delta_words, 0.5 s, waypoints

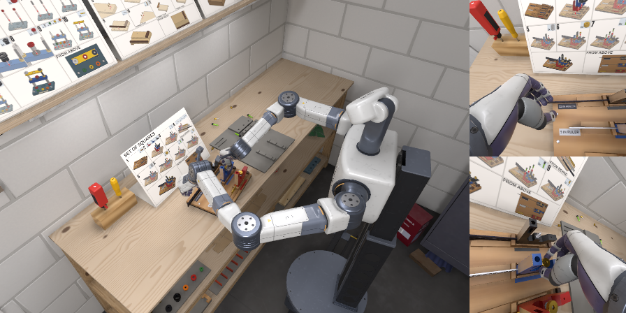R -47 1161 1119, -1 100 -1, -51 0 86, 6, tips 15 32 124, 16 62 125, 7 44 67, -10 40 59, -21 40 53. L -185 1106 949, 27 91 32, 96 -24 -11, 18, tips 15 -31 124, 21 -64 125, 4 -63 125, -12 -64 122, -27 -66 110. Base. Camera 1253, 0 70 72, 100 1 0

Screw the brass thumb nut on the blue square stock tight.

R right 1 tipaway 1 ccw 11 tipright 1 open 6t500496500i500504500m500500501r500500500l500500501 L up 1 open 1t500500500i500499500l500500500 B500500500
